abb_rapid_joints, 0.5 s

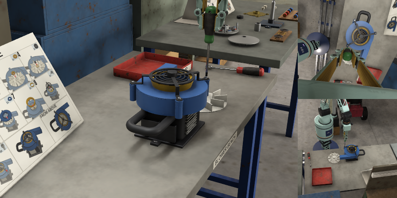R joints 8 16 118 0 46 -74, 617 -80 316, 1 0 -100, 91 -41 1, 30. Torso joints 104. Base. Camera 817 1107 603, -3 -92 -40, -100 3 0
MoveAbsJ [7.7,15.5,118.0,0.1,45.9,-73.7], vmax, fine, tool0;
g_MoveTo 30.2;
Set_torso [103.7];
Set_base [0.0,0.0,0.0];

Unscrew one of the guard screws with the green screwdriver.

MoveAbsJ [7.7,15.8,117.7,0.0,46.5,-121.0], vmax, fine, tool0;
g_MoveTo 0.2;
Set_base [0.0,0.1,0.0];
